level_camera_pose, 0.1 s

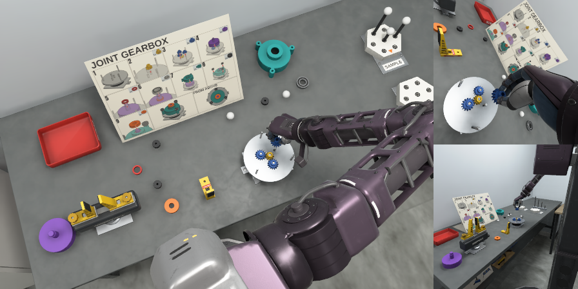R 164 1039 367, 3 100 -1, -81 3 59, 8, tips 12 28 104, 20 50 105, 5 49 105, -9 36 47, -18 35 43. Base. Camera 1207, 0 95 32, 100 0 0
R541760342503600499419503559008t500500500i500500500m500500500r500500500l500500500 B500500500

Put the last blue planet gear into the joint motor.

R544766342503600499422503562000t501510497i499496499m500495498
